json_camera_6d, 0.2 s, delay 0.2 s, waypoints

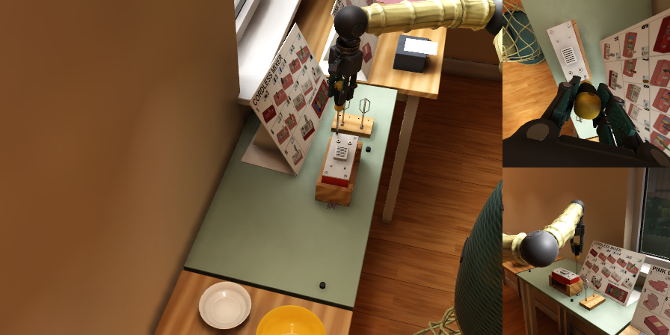R 257 -215 1687, 0 69 72, -63 -56 54, 31. Base. Camera 1393, -4 -67 -74
{"arm": {"position": [0.257, -0.215, 1.687], "rotation": [-0.774, 0.454, -0.441, -0.633, -0.558, 0.536], "gripper": 0.031}, "base": [0.000, 0.000, 0.000]}

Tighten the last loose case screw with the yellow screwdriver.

{"arm": {"position": [0.256, -0.214, 1.688], "rotation": [-0.992, -0.103, 0.076, 0.127, -0.738, 0.663], "gripper": 0.022}, "base": [0.000, 0.000, 0.000]}
